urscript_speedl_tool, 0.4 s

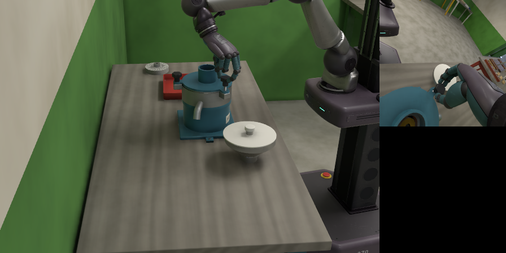R 108 572 1379, 0 100 0, 77 0 -64, 24, tips 15 26 124, 23 65 125, 6 65 125, -10 43 56, -22 42 51. Base. Camera 784, 0 48 88, 100 0 0

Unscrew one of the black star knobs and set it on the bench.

speedl(in_tool([0.121, -0.080, -0.091, 0.00, 0.00, 0.54]), a=5)
rq_move(232)
set_thumb([0.000, 0.000, 0.000])
set_index([0.000, 0.000, 0.000])
set_middle([0.000, 0.000, 0.000])
set_ring([0.000, 0.000, 0.000])
set_little([0.000, 0.000, 0.000])
set_base([0.000, 0.000, 0.000])
